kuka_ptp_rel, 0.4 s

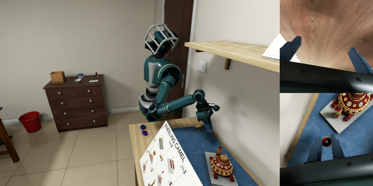R joints -46 36 85 117 -123 100 18, 132 -651 172, 26 -34 -91, -82 -58 -1, 21. L joints 142 -7 64 139 79 103 -129, 214 455 408, 82 16 -55, 17 -98 -2, 110. Torso joints 411. Base. Camera -394 -1270 733, 17 89 -41, 98 -20 -3

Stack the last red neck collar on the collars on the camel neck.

R: PTP_REL {A1 0.04, A2 9.46, A3 0.48, A4 -17.55, A5 -1.03, A6 -4.23, A7 -5.19}
R: GRIP(0.0)
L: PTP_REL {A1 0.03, A2 0.06, A3 0.01, A4 -0.02, A5 0.00, A6 0.00, A7 -0.04}
